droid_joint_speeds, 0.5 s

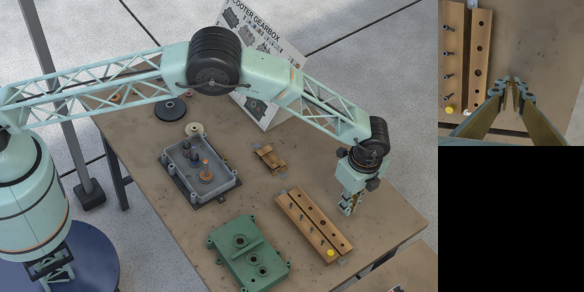R joints 37 63 63 0 53 53, 833 -608 49, 0 0 -100, 100 0 0, 8. Torso joints 154. Camera 6 -1146 1547, 33 50 -80, 84 -55 0

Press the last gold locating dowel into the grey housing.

[-0.04, -0.34, 0.57, 0.00, -0.23, 0.04, 1.00, 0.000]
